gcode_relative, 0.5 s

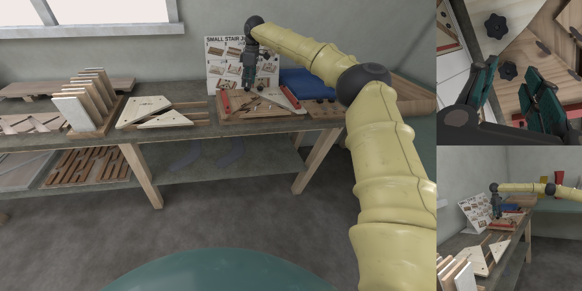R 981 -191 100, 0 -1 -100, -90 44 0, 43. Base. Head -2 45. Camera 132 -4 495, 71 -3 -71, -4 -100 0

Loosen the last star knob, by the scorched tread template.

G91 G1 X0.6 Y0.2 Z-5.6 A0.0 B0.0 C-0.4 S43.4
